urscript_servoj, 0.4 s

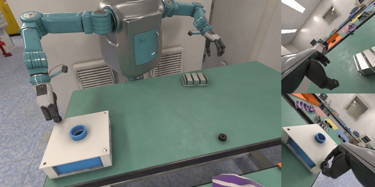R joints 89 131 -99 116 76 -36 20, 253 -619 108, 1 0 -100, 89 -45 1, 12, tips 11 28 124, 18 64 126, 7 44 75. L joints 53 79 -61 139 25 -46 60, 461 239 132, 32 -11 -94, -88 33 -34, 61, tips 15 -9 125, 21 -85 125, 4 -85 125. Torso joints 265. Base. Camera 819 -666 503, -62 53 -57, 69 72 -8
servoj([1.5561, 2.2828, -1.7306, 2.0248, 1.3295, -0.6244, 0.3410]) # right
rq_move(223) # right
set_thumb([0.011, 0.028, 0.124]) # right
set_index([0.018, 0.064, 0.126]) # right
set_middle([0.007, 0.044, 0.075]) # right
servoj([0.9248, 1.3769, -1.0673, 2.4253, 0.4447, -0.7970, 1.0392]) # left
rq_move(93) # left
set_thumb([0.015, -0.009, 0.125]) # left
set_index([0.021, -0.085, 0.125]) # left
set_middle([0.004, -0.085, 0.125]) # left
set_torso([0.265])
set_base([0.000, 0.000, 0.0000])

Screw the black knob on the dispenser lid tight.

servoj([1.5559, 2.2828, -1.7300, 2.0255, 1.3280, -0.6258, 0.3434]) # right
rq_move(205) # right
set_thumb([0.016, 0.023, 0.124]) # right
set_index([0.014, 0.070, 0.126]) # right
set_middle([0.007, 0.044, 0.074]) # right
set_base([0.000, 0.000, 0.0003])
